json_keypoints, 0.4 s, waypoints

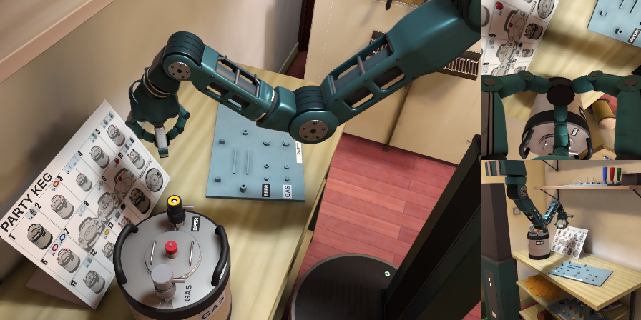R 608 84 1078, 1 0 -100, -100 9 -1, 29, tips 0 -24 135, 20 11 135, -20 11 135. Base. Camera 321 665 1705, 14 -67 -73, -98 -20 0
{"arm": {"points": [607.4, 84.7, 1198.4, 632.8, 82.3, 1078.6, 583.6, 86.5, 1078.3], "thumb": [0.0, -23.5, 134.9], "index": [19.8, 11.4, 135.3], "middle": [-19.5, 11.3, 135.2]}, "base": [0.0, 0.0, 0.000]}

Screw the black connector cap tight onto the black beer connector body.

{"arm": {"points": [551.8, 204.1, 1244.3, 569.7, 206.5, 1124.4, 535.7, 201.1, 1124.2], "thumb": [0.0, -17.0, 131.1], "index": [8.4, 5.0, 128.5], "middle": [-8.5, 3.3, 128.2]}}
